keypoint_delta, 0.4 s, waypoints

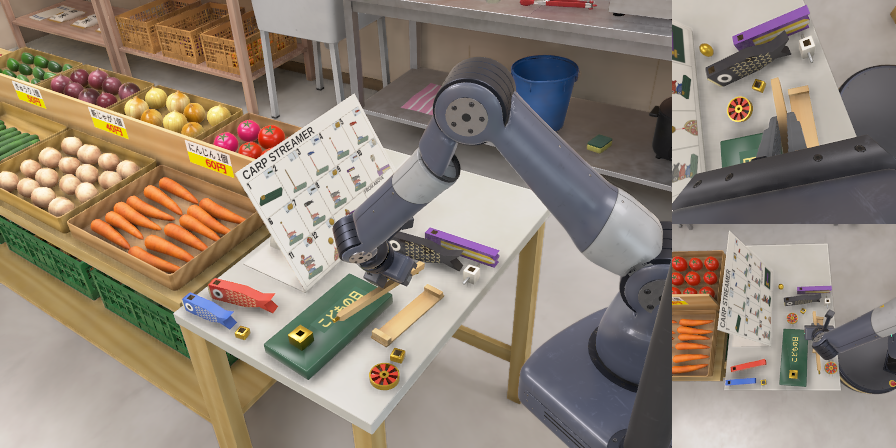R 47 864 996, 35 81 46, 78 1 -62, 12. Base. Camera 948, -6 59 81, 100 10 0

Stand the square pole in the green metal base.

R462445506443540416423541429
